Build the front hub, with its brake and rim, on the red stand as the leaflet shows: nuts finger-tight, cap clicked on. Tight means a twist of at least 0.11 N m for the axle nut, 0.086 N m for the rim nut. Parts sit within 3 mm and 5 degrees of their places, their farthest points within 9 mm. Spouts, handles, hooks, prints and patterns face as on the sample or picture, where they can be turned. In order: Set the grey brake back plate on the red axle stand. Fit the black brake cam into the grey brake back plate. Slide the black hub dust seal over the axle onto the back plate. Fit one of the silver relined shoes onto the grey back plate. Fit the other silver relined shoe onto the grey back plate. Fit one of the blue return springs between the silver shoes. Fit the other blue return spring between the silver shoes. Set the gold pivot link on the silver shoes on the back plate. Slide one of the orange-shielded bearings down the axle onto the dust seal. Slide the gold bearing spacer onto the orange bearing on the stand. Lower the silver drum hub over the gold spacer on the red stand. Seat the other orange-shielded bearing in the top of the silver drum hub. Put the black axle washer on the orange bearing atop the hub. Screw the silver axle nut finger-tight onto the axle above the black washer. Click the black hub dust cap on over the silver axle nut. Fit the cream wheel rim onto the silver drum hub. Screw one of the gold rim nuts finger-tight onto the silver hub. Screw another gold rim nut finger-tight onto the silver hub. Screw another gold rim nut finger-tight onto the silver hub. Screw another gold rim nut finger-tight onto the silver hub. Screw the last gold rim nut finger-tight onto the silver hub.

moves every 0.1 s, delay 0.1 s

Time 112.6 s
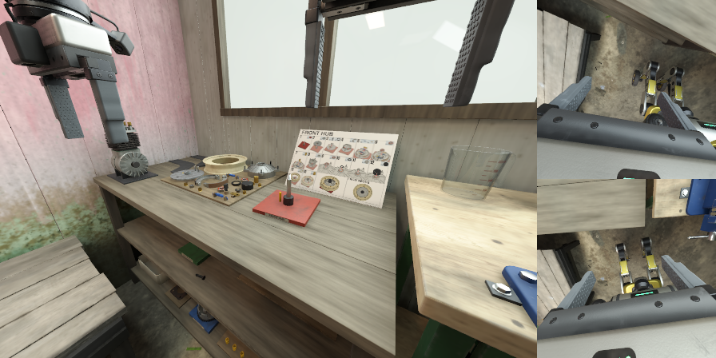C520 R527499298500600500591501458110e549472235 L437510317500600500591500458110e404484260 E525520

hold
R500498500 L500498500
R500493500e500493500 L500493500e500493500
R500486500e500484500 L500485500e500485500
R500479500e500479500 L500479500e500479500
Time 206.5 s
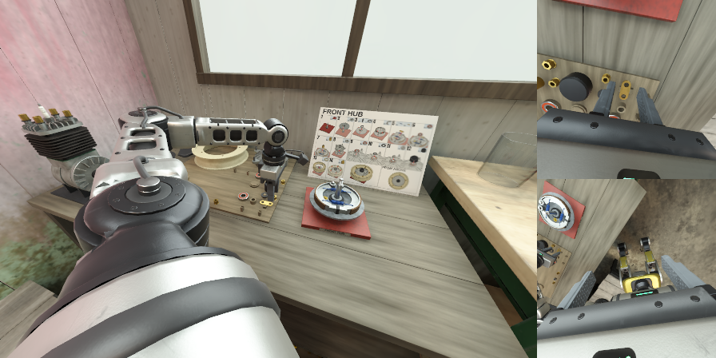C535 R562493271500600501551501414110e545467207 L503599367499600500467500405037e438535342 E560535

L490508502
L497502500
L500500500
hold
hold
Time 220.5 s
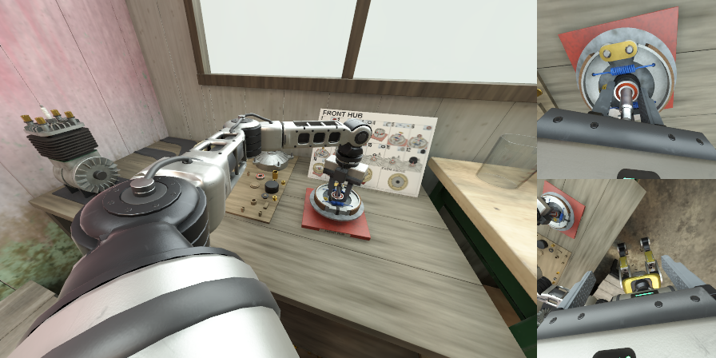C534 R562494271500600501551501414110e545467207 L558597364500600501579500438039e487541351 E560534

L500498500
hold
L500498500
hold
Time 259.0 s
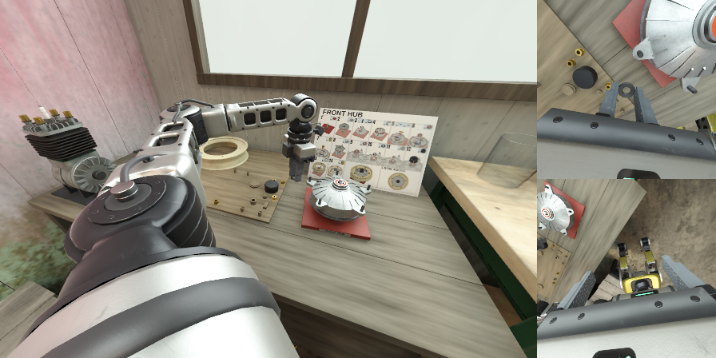C535 R562494271500600500551500414110e545466207 L523584373500600500537501407027e455534349 E560535

L551482486
L551486486
L550492486
L541499489
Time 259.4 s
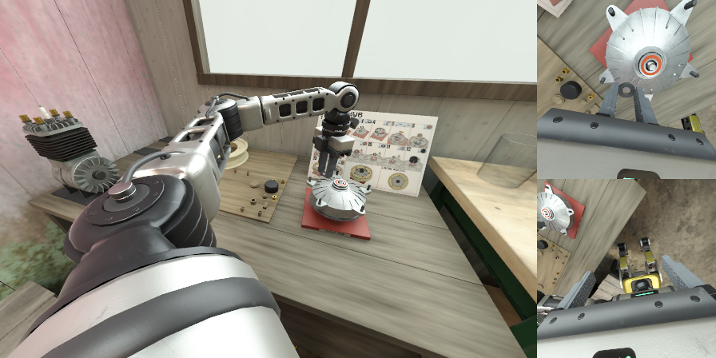C535 R562494271500600501551500414110e545466207 L547576366499600500537500407027e475531352 E560535

L527507493
L513508496e510498498
Re502500500 L505505499e503498499
L501500500
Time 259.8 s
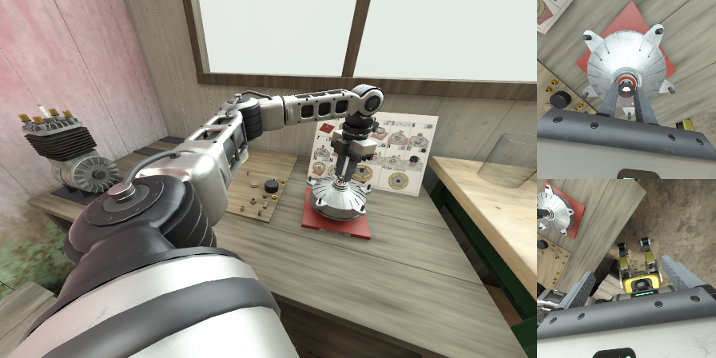C535 R562493271500600501551501414110e545466207 L557577363499600500537501407027e487530351 E560535

hold
hold
hold
L500501501
L501503501499500500500
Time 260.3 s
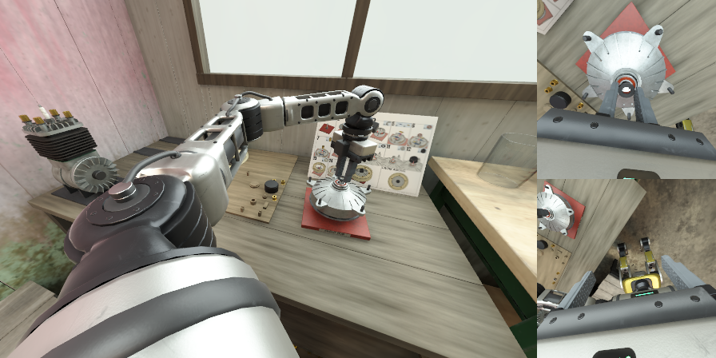C535 R562494271500600501551500414110e545467207 L557578363500600500537500407027e487530351 E560535

L501507501
L500510500
L500511500
L500511500
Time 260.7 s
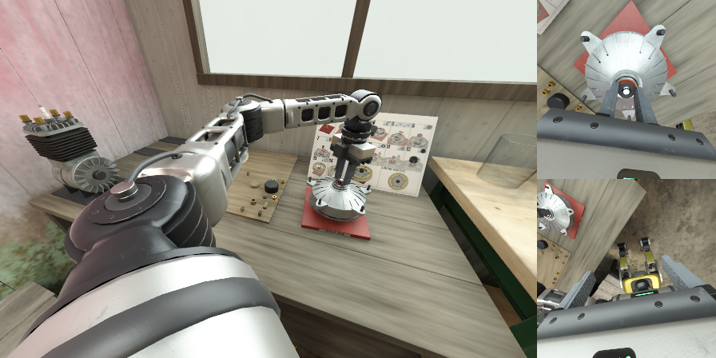C535 R562494271500600501551501414110e545467207 L557580363499600499537500407027e487531351 E560535

L500507500
hold
hold
L500500500
L500495500
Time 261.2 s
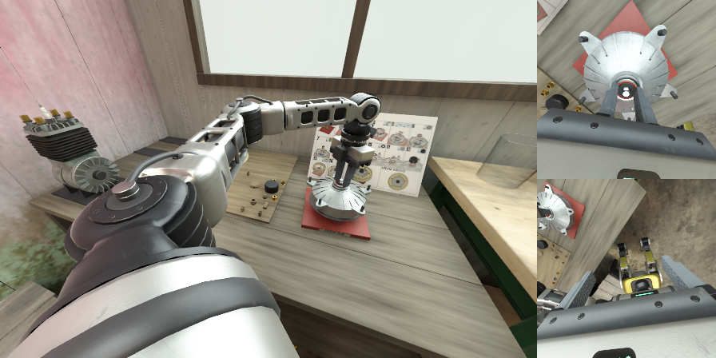C535 R562494271500600501551501414110e545467207 L558582364500600500537500407027e487532351 E560535

L500489500
L500487500
L500492500
hold
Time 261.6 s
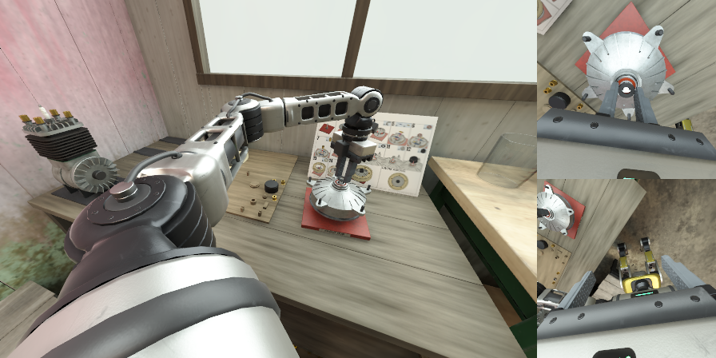C535 R562494271500600501551501414110e545467207 L557578363500600499537500407027e487531351 E560535

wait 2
L500501500
L501503500501500500500
L501507500
L500510500
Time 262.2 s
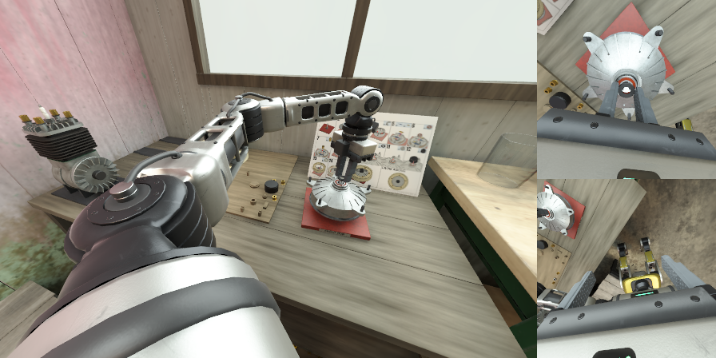C535 R562494271500600501551501414110e545467207 L558578363500600500537500407027e487531351 E560535

L500512501
L500513501
hold
L500505500
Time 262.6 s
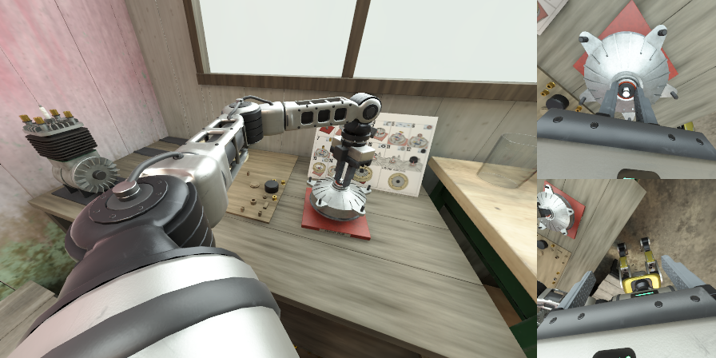C535 R562494271500600501551501414110e545467207 L558582364500600500537500407027e487532351 E560535

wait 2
L500500501
L500494501
L501489500
L501487500
